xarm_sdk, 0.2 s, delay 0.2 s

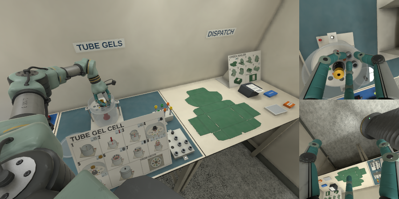R 308 -460 1345, 0 0 -100, 0 100 0, 142, tips 0 -82 147, 71 41 147, -71 41 147. L 435 580 1033, 1 -27 -96, -26 -93 26, 22, tips 0 22 146, 14 -8 147, -16 -9 146. Base. Head 33 40. Camera 96 47 1549, 64 41 -65, 54 -84 0
right.set_servo_cartesian([308.4, -459.8, 1345.4, 180.0, -0.1, 180.0])
right.set_gripper_position(850)
right.move_thumb(0.0, -81.8, 146.7)
right.move_index(70.7, 40.8, 146.7)
right.move_middle(-70.7, 40.8, 146.7)
left.set_servo_cartesian([435.0, 580.0, 1032.6, 164.9, -4.8, -14.6])
left.set_gripper_position(131)
left.move_thumb(0.0, 22.1, 146.0)
left.move_index(14.4, -8.3, 146.7)
left.move_middle(-15.6, -9.0, 146.5)
base.move(0.0, 0.0, 0.0)
head.move(32.8, 40.1)

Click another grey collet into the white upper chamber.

right.set_servo_cartesian([308.6, -459.6, 1345.3, 180.0, -0.2, 180.0])
left.set_servo_cartesian([435.8, 579.5, 1036.3, 169.1, -4.5, -15.0])
left.set_gripper_position(74)
left.move_thumb(0.0, 22.6, 146.2)
left.move_index(6.5, -3.6, 147.0)
left.move_middle(-9.2, -5.1, 146.6)
base.move(-0.1, 0.1, 0.0)
